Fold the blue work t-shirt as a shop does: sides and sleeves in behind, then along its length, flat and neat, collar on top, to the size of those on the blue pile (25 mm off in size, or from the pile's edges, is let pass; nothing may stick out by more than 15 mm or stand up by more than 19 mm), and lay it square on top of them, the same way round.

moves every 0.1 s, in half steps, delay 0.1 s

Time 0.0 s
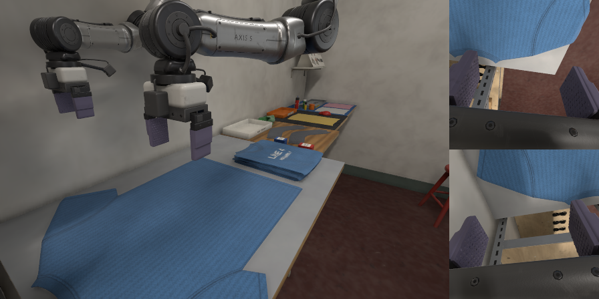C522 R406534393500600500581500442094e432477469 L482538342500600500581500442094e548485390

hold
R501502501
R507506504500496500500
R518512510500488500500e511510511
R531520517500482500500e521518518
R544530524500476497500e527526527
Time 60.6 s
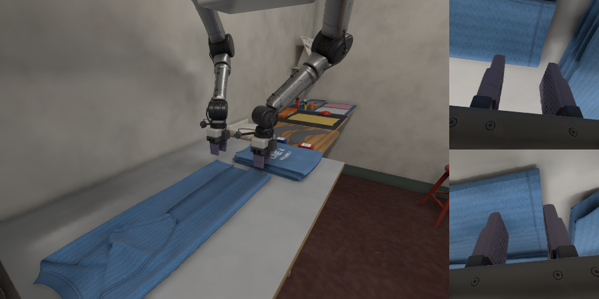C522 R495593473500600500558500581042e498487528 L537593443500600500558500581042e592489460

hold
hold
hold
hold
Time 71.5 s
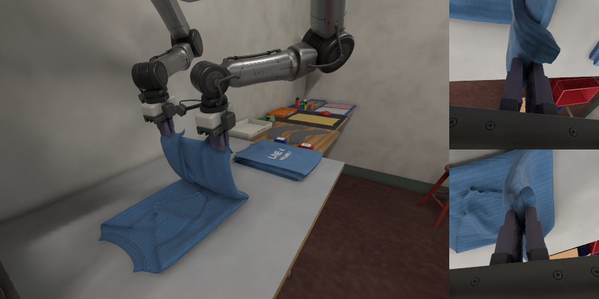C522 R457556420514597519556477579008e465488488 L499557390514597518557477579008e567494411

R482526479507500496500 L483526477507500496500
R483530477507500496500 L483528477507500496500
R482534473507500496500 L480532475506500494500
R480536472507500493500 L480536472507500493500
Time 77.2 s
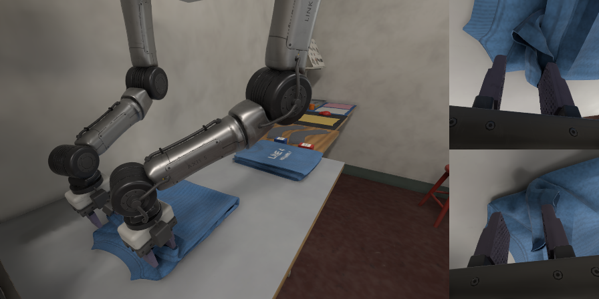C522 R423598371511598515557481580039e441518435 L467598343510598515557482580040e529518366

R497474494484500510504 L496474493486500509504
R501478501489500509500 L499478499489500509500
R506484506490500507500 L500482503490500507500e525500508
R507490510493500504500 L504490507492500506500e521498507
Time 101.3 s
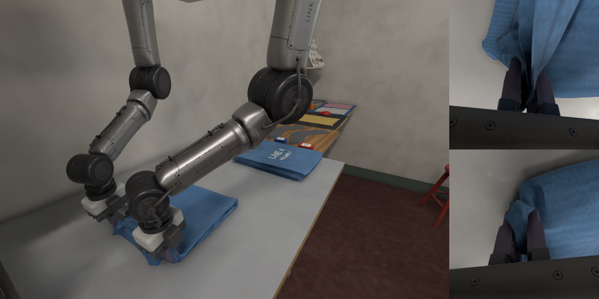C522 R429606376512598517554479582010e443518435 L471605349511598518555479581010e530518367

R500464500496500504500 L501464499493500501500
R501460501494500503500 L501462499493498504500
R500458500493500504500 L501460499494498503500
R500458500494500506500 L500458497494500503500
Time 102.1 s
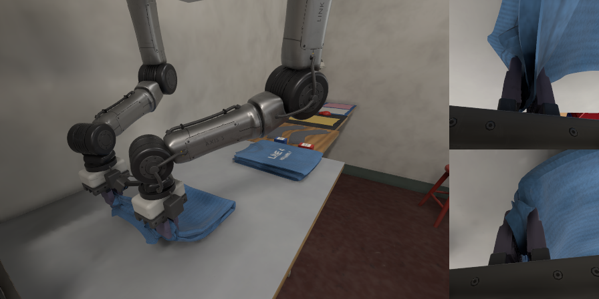C522 R429588376506599509555489583010e446515446 L471588348506599509555489583010e540517373

R499470499496500504500 L499470499
R500476497497500503500 L501476499497500503500
R500488500
L499498499
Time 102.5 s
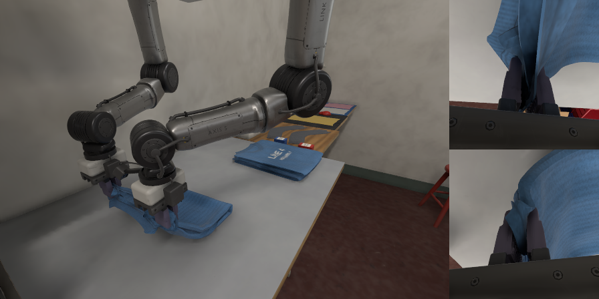C522 R429582376504600506555492583010e447515449 L471582348504600506555493583010e542516376

R500500500499500501500 L499500499
hold
R500500500
hold
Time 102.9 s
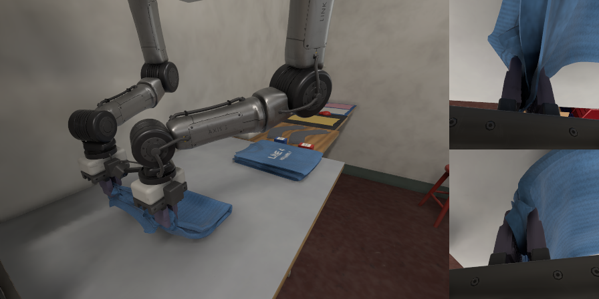C522 R429582376504600506555493583010e447514450 L471582348504600506555493583010e543516376

hold
hold
R499490499499502501500 L499490499497500500500
R499476499496502501500 L499478499496500501500
R499468499496500501500e510496510 L497468497494500503500
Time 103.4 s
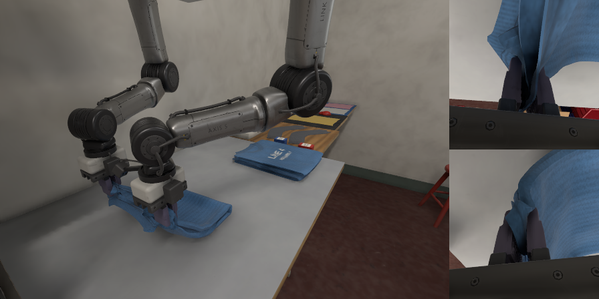C522 R429580376503600505555494583010e447514450 L471580348503600505555494583010e543516376

R497466497496500504500 L499466496494500503500
R499462496496502504500 L499462496494500503500e511498500
R499458499494502503500 L499458496494502503500
R497456497493500504500 L499456496494502503500
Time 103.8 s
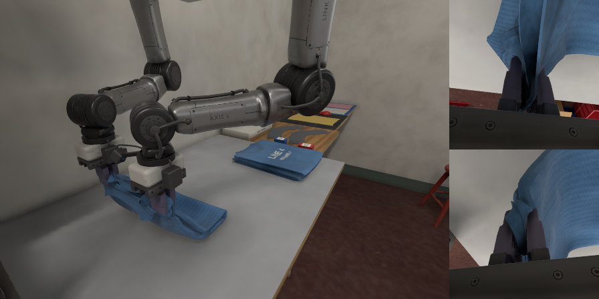C522 R429572375501600502556498583010e449513452 L471572347501600501556498583010e545515377

R499454496493500504500 L497454494493500504500
R501450493493502504500 L500450492493500504500
R506448491494502506500 L506448489493500504500
R510448487494500506500 L510448484493500504500e518498496
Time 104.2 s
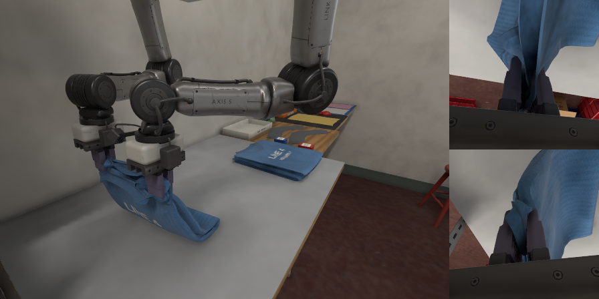C522 R429562374498600497557504582009e450512455 L471562346498600497556504583010e547515378

R514448483493500504500 L514448483493502504500
R515446482492502506500e520500494 L517448480493502504500
R518446482492502506500e523502491 L517448480493500504500
R521448482493500504500e518502487 L517446480493500504500
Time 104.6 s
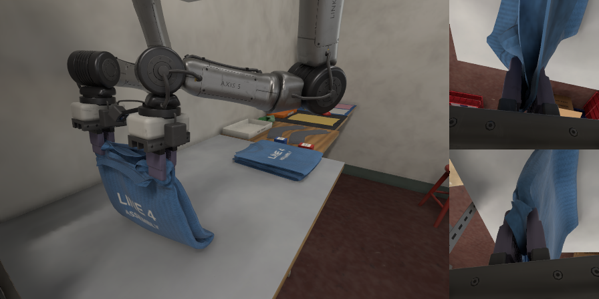C522 R432550371494599491557510582009e452512454 L474550342494600492557510582010e551514378

R517448480493500504500 L518448479493502504500
R515450482493502504500 L517450480493502504500
R515452484493502504500 L515452482493500504500
R513454487494500506500 L513454484493500504500
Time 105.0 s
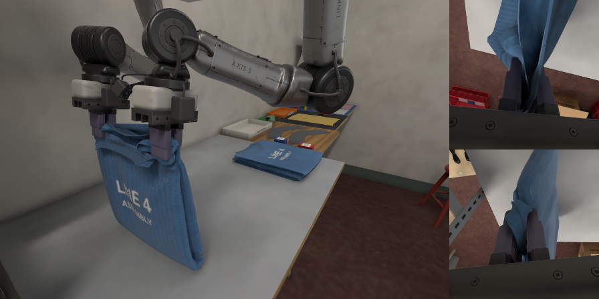C522 R436539367491599487557516581009e456513451 L477539338490599487557516581010e554514376

R510456487494500506500 L508458486493500504500e506502489
R507460490494502503500 L506462489494500503500e503502486
R504464493494502503500 L504464490494500503500e499502490
R501468496496500504500 L503468494494500503500
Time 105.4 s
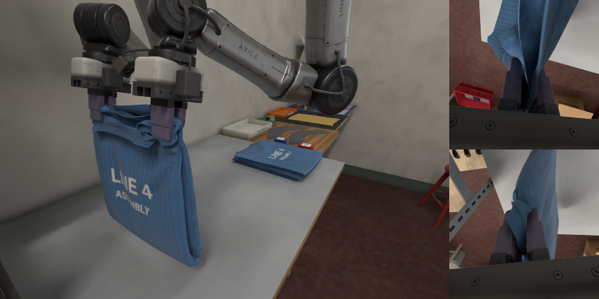C522 R438530364488598483557521579009e457513448 L479530335488598483557521580010e554514374

R500474497 L501474496
R500484497499500501500 L500484497499500501500
L499494499
hold
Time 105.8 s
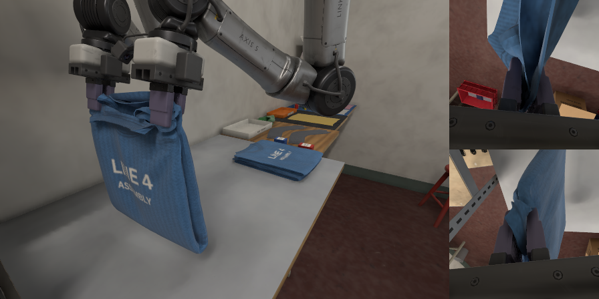C522 R438525364486597481556524579009e457514446 L479525334486597481556524579010e553515373

hold
hold
hold
hold
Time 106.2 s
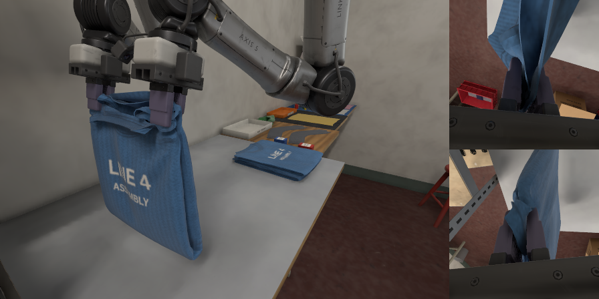C522 R438525364486597481556524579009e458514446 L479525334486597481556524579010e553515374

hold
hold
hold
hold
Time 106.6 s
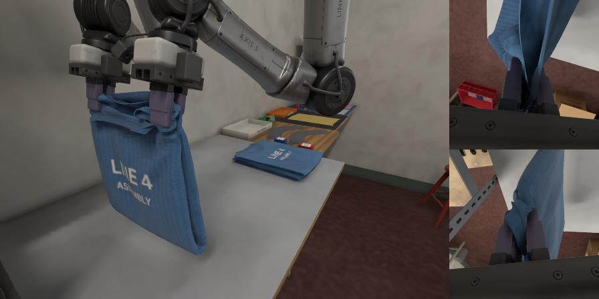C522 R438525364486597481556523579009e457514446 L479525334486597481556524579010e553515374

B497500500
B491500500
B482500500
B473500500
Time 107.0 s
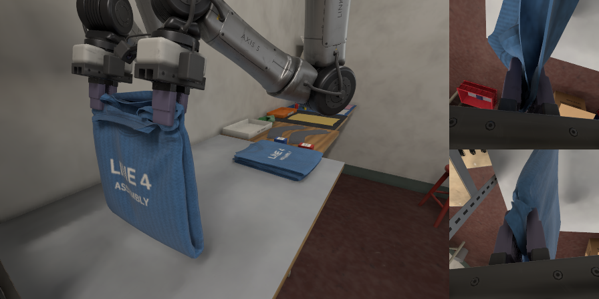C522 R439525366486597481556524579009e458514447 L481525336486597481556524579010e554515375

B464500500
B456500500
B449501500
B444501500
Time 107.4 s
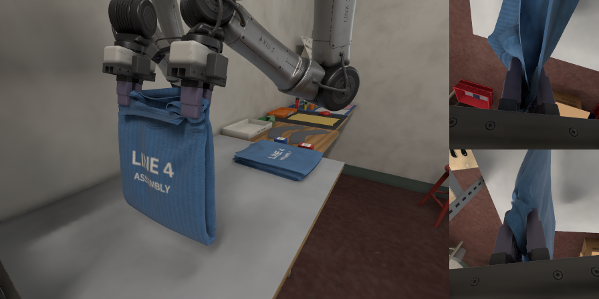C522 R449525379486597481556523579009e467514459 L490525350486597481556523579010e563515387

B439500500
B435500499
B433500499
B431500500
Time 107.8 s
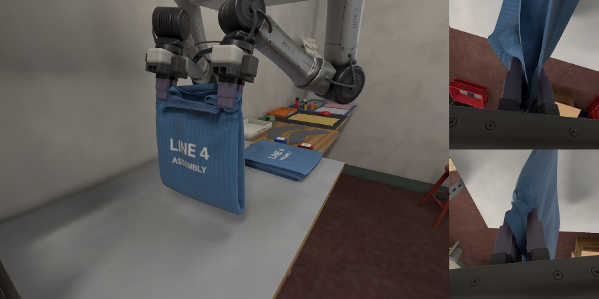C522 R465525402486597481556523579009e482514481 L506525372486597481556524579010e578515408

B431500500
B431500500
B433501500
B437501500
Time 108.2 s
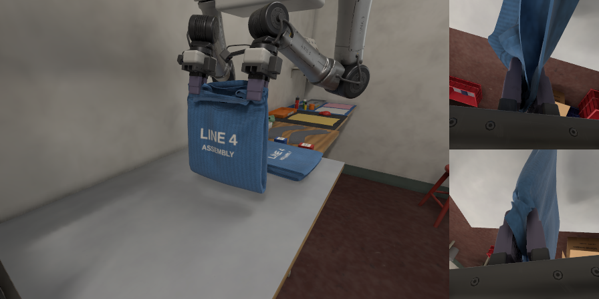C522 R483525426486597481556523579009e500514505 L524525397486597481556523579010e595515433

B441500500
B447500500
B454500500
B461500500
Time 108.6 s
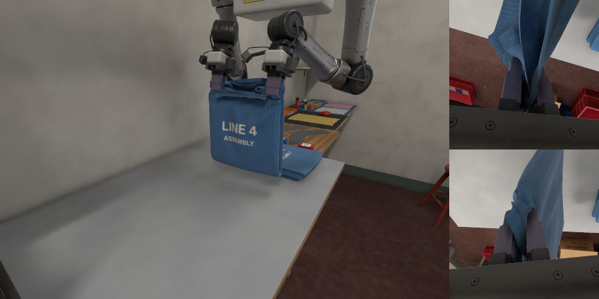C522 R497525447486597481556523579009e515514526 L538525417486597481556523579010e611515454

B468500500
B476500500
B485500500
hold
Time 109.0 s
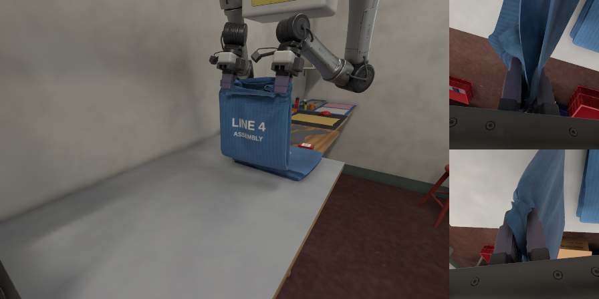C522 R505525457486597481556523579009e523514538 L546525428486597481556523579010e619515466

B500500503
B501500509
B500500516
B499500523
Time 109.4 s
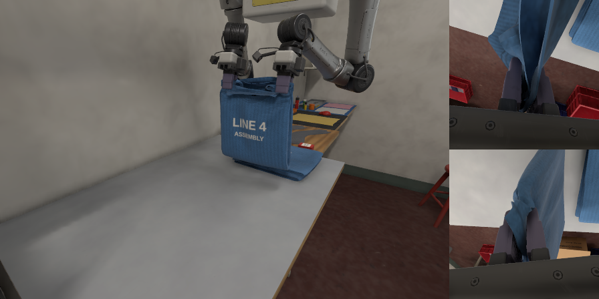C522 R505525456486597481555523580009e524514539 L547525427486597481555524580010e620515467

B499500530
B500500537
B500500543
B500500548
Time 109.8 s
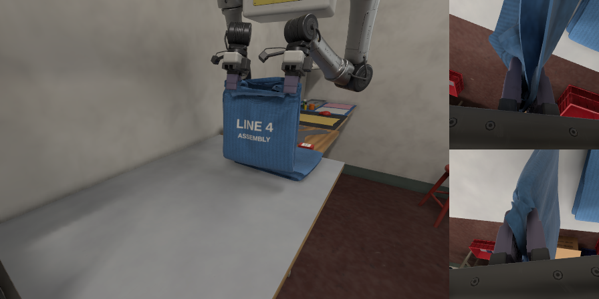C522 R509525451488597480547523585009e520514536 L553525427488597480547524585010e622515473

B500500554
B500500559
B500500564
B500500567
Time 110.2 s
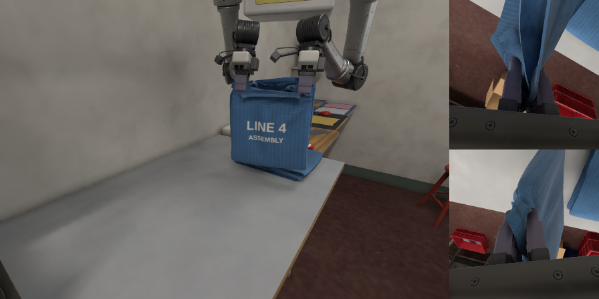C522 R517525443492597478532524592009e513514528 L564525426492597478532524592010e624515483

B500500572
B500500575
B500500578
B500500581
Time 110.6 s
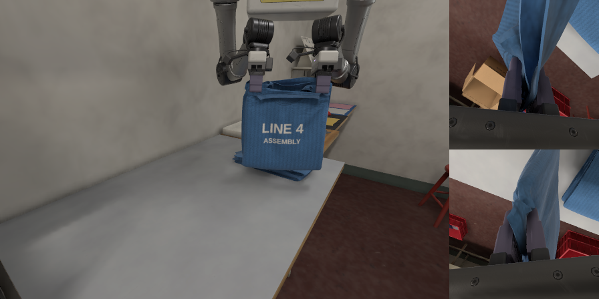C522 R528525434497597477511524597009e506514517 L578525429497597476511524596009e625515497

B500500582
B500500583
B500500584
B500500584
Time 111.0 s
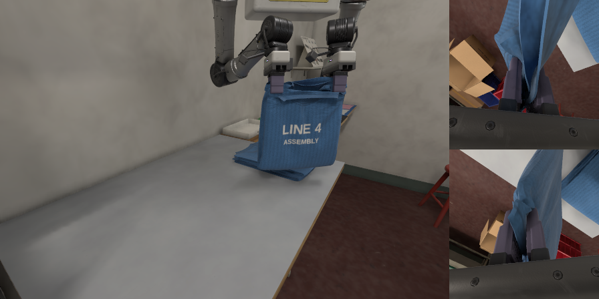C522 R543525428503597477487524596009e501514503 L593525435503597476487524596009e621515513

B500500584
B500500583
B500500582
B500500579
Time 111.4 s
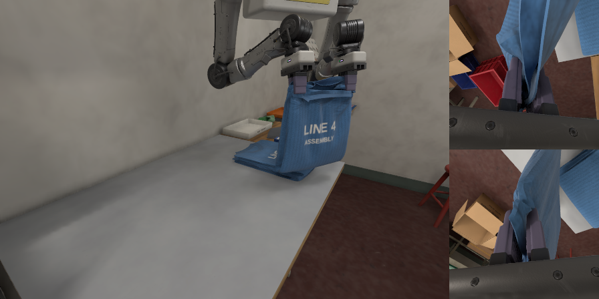C522 R560525426509597478463524590009e500514488 L606525445509597478463524590009e614515527

B500500577
B500500574
B500500570
B500500565
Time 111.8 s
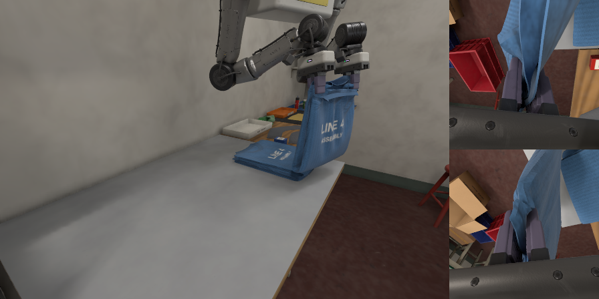C522 R575525428514597481443524579009e503514474 L616525457514597481443524579009e604515539

B500500561
B500500556
B500500551
B500500545
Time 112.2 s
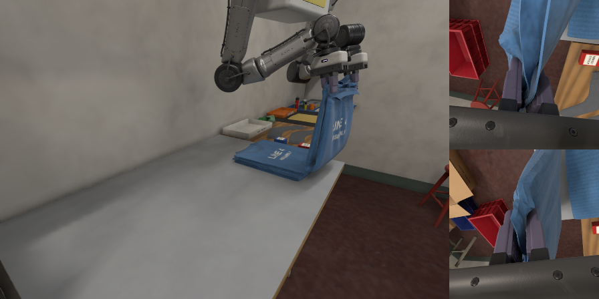C522 R586525431517597483430524568009e507514463 L621525468517597483430524567009e594515546

B500500540
B500500533
B500500527
L500500500500500500500 B500500520
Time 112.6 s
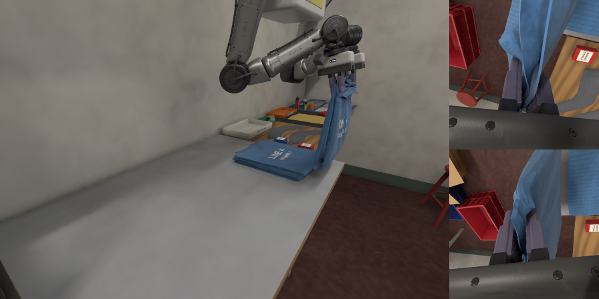C522 R593525434519597485423524559009e511514457 L623525475519597485423524559009e587515550

B500500513
B500500506
hold
hold
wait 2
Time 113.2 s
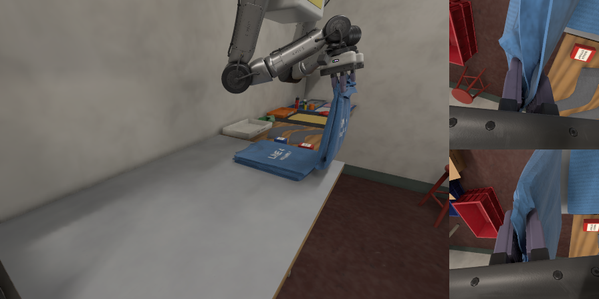C522 R595525436519597486421524556009e512514455 L624525477519597486421524557009e585515551

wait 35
R496506504500498500500 L494506506500498500500
R492514509500496500500 L487514510500496500500
R484520513 L483520514501496501500
R483520511501498501500 L483522514
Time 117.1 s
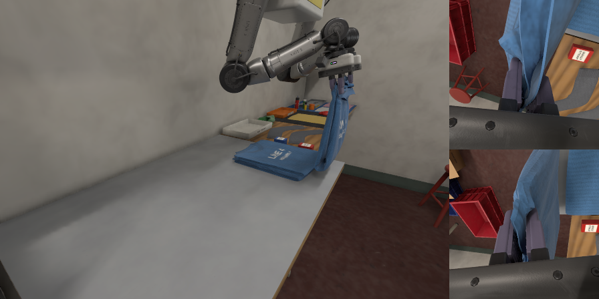C522 R593527437519597486420524555009e510513455 L622527478519597486420524555009e583514553

R482522513 L480524514501500501500
R479524516501500501500 L479524516501500501500
R476526516 L477524517
R475526517501498501500 L475526517501498501500
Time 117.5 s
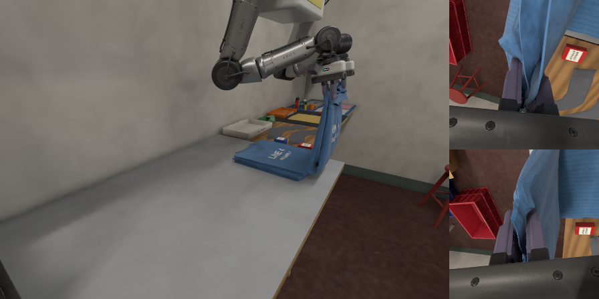C522 R589532440519597487420522556009e504511456 L618532481518597487420522556009e579512558

R473526518 L473526518e487486530
R472526520500500503500 L473526518500500503500
R470528521 L473528521
R469528520 L469530523
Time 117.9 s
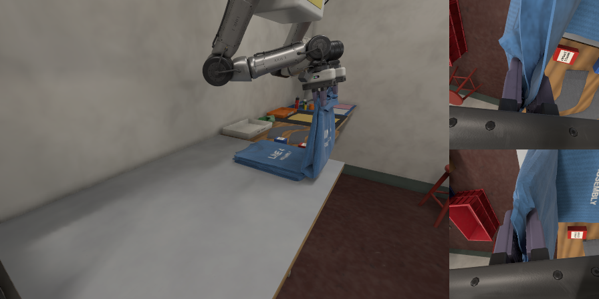C522 R583538444517598488420521556009e496508457 L612538485517598488420521556009e576509565

R468530521 L466530523
R468530524 L466530523
R466532523e463474509 L469532523
R466532523 L468532524e490480530
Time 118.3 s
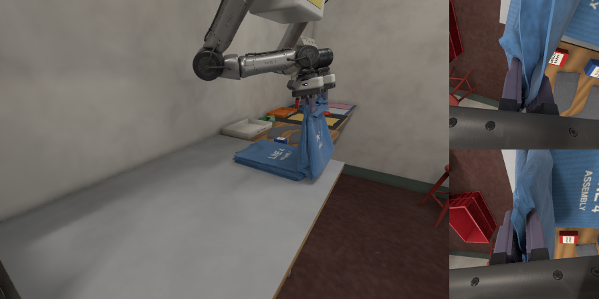C522 R576545449517598488420521556009e488503458 L605545490517598488420521556009e571504572

R466532523 L466532526e490480530
R465534524 L466534523e487478527
R465534524 L465534524e487478524
R468536524 L465536524e489480523
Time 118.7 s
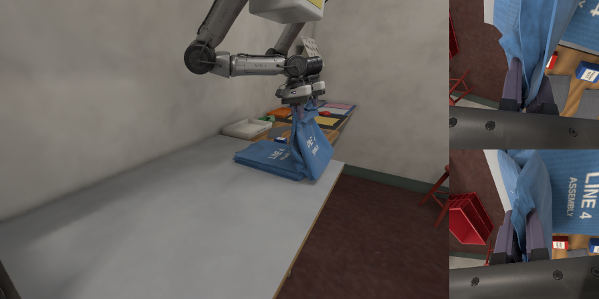C522 R569552454517598488420521556009e480498459 L597552495517598488420521556009e569499579

R468536524501498499500 L468536524499498499500e489482520
R466536523500498497500 L468536524e490482518
R465536521 L468536524
R469538523 L469538523500500500500
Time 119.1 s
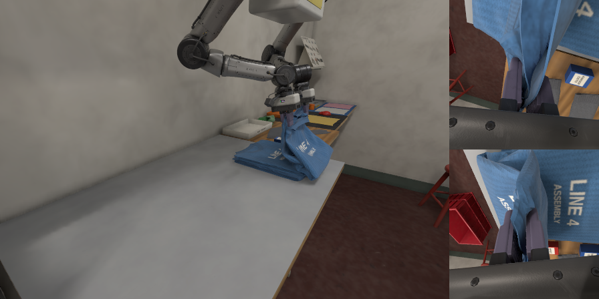C522 R561560459518598488420522555009e475493460 L590560501518598487419522555009e567495584

R469538523 L469538523
R468538521 L468538521499500499500
R468536521499500499500 L468536521
R469536520 L469536520e496492504
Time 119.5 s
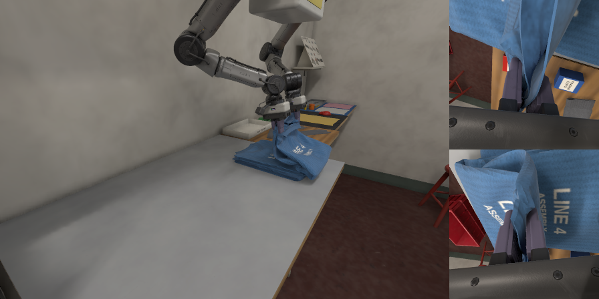C522 R555569464518597487420522555009e472491461 L583569505519597487420523555009e564492586

R470536521 L470536521e497494503
R472536520 L473536521e493494501
R472534520 L470534521e489496500
R472532520 L472532520499498499500e490496499
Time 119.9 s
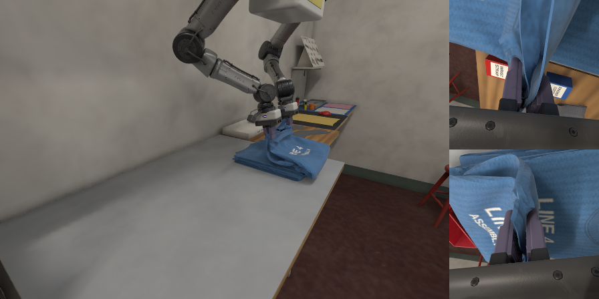C522 R548577468519597487420523556009e471489462 L577577510519597487420523555009e563491586

R472532520499498499500 L473532518
R473530518 L473530518
R475528517 L473528518500500500500
R475526517 L476526518
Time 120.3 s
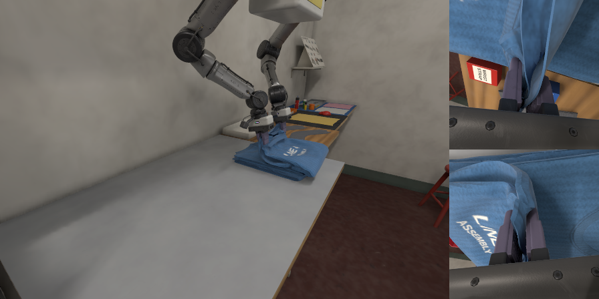C522 R542584473520597486420524555009e471488464 L571584514520597486420524555009e560490586

R475526517499500499500 L477526517
R476524516 L477524517499500499500
R480520514 L479522516
R480518514 L480520514e494500494
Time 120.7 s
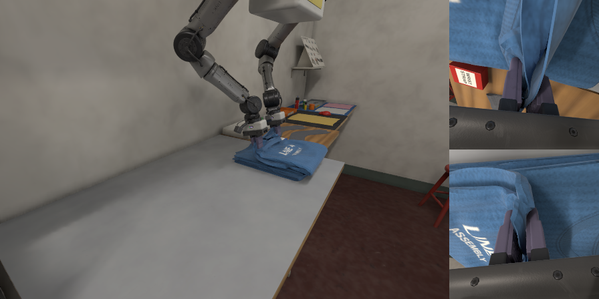C522 R537589476521597486420525555009e471487467 L566589518520597485421525555009e558489585

R482518513 L482518513501498499500e497502494
R483516511499498499500 L484514510e496500496
R490510507 L490508507e494500497
L496504504500500500500
